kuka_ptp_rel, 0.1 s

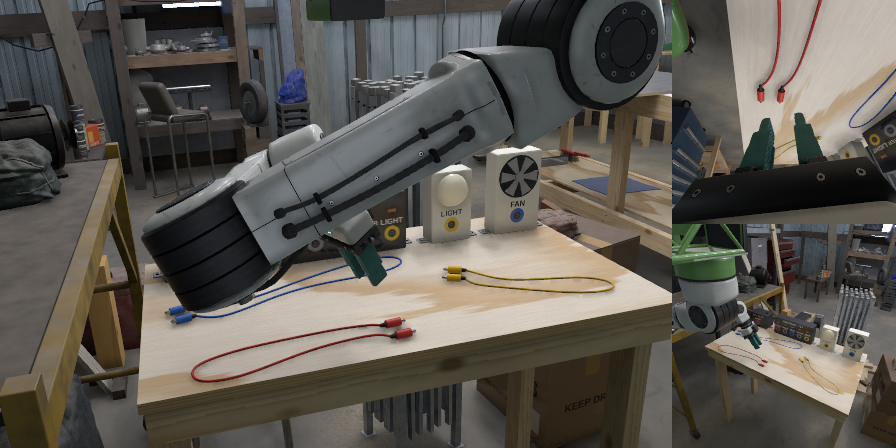R joints -96 68 103 114 -86 -70 51, 665 101 931, 17 -43 -89, 93 37 -1, 28. Torso joints 480. Base. Camera -174 363 1318, 91 -23 -33, -26 -96 -5

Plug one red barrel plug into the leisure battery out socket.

PTP_REL {A1 1.94, A2 -1.03, A3 0.67, A4 -2.56, A5 -0.80, A6 -0.52, A7 5.33}
